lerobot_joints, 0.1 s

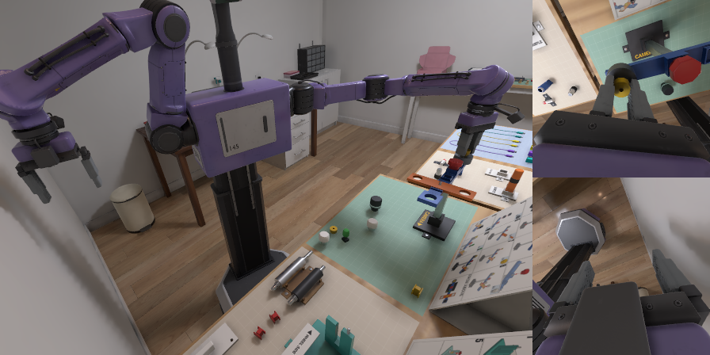R joints 170 -20 -71 128 40 -82 -55, 205 -487 397, 0 0 -100, 0 -100 0, 94. L joints 88 75 101 66 -50 -122 -160, 497 593 263, 0 -3 -100, -22 -97 3, 24. Torso joints 787. Base. Camera 850 -295 682, -77 36 -53, 48 87 -10
{"right_j1.pos": 169.9, "right_j2.pos": -20.1, "right_j3.pos": -71.3, "right_j4.pos": 127.7, "right_j5.pos": 40.5, "right_j6.pos": -81.9, "right_j7.pos": -54.6, "right_grip.pos": 100, "left_j1.pos": 88.3, "left_j2.pos": 75.1, "left_j3.pos": 101.0, "left_j4.pos": 66.4, "left_j5.pos": -50.5, "left_j6.pos": -121.9, "left_j7.pos": -159.6, "left_grip.pos": 26, "t1.pos": 787.2, "forward.pos": 0.0, "left.pos": 0.0, "turn_left.pos": 0.0}

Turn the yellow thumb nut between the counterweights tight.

{"right_j1.pos": 170.0, "right_j2.pos": -20.2, "right_j3.pos": -71.3, "right_j4.pos": 127.8, "right_j5.pos": 40.5, "right_j6.pos": -81.9, "right_j7.pos": -54.5, "right_grip.pos": 100, "left_j1.pos": 88.2, "left_j2.pos": 75.1, "left_j3.pos": 101.1, "left_j4.pos": 66.4, "left_j5.pos": -50.4, "left_j6.pos": -122.0, "left_j7.pos": -161.3, "left_grip.pos": 0, "t1.pos": 787.2, "forward.pos": 0.0, "left.pos": 0.0, "turn_left.pos": 0.0}
